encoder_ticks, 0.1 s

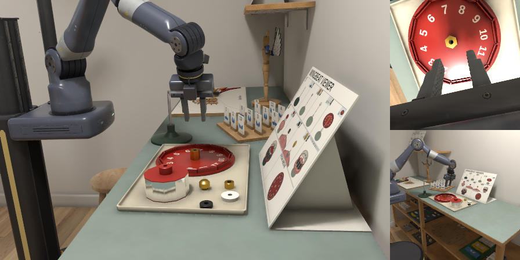R joints 35 54 61 16 76 53, 527 -258 149, 1 32 -95, 100 -7 -1, 36. Torso joints 585. Base. Camera 626 -1249 398, -10 96 -28, 99 9 -5
2452,2659,2743,2233,2916,2652,36,585,0,0,2048

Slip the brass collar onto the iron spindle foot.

2483,2703,2685,2269,2919,2718,36,585,0,0,2048
